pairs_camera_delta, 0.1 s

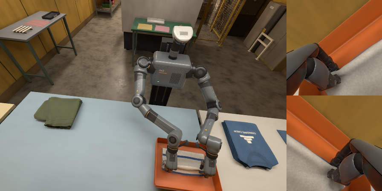R 174 457 835, -8 67 74, -10 73 -68, 2, tips 17 34 124, 24 52 125, 6 53 126, -13 48 121. L 374 485 832, -8 67 74, 10 -73 68, 4, tips 15 -32 123, 24 -52 125, 6 -53 125, -13 -48 121. Base. Camera 959, 8 -67 -74

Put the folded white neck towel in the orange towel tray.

R: position x=-1 y=+7 z=+2 rotation rx=-0.1 ry=-0.1 rz=-0.2 grip=-2 thumb thumb_x=+5 thumb_y=+41 thumb_z=-21 index index_x=-2 index_y=-25 index_z=-13 middle middle_x=+0 middle_y=-16 middle_z=-8 ring ring_x=+0 ring_y=+0 ring_z=+0 | L: position x=-1 y=+6 z=+3 rotation rx=-0.1 ry=+0.0 rz=-0.1 grip=-4 thumb thumb_x=+7 thumb_y=-41 thumb_z=-20 index index_x=-2 index_y=+27 index_z=-14 middle middle_x=+0 middle_y=+14 middle_z=-8 ring ring_x=+0 ring_y=+0 ring_z=+0 | base forward=+0 left=+0 turn_left=+0.0
